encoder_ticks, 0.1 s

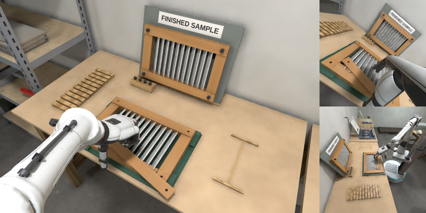R joints -61 1 121 -49 38 53, 373 439 82, -1 0 -100, 90 43 -1, 136, tips 21 -15 175, 33 147 178, 8 145 178, -14 57 93, -30 55 84. Torso joints 403. Base. Camera 244 -6 736, 40 58 -71, 82 -57 0
1359,2059,3421,1495,2483,2654,136,21,-15,175,33,147,178,8,145,178,-14,57,93,-30,55,84,403,0,0,2048

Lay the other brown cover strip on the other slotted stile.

1359,2059,3422,1495,2483,2655,135,21,-11,177,34,143,178,9,142,178,-14,57,93,-30,56,84,403,0,0,2048
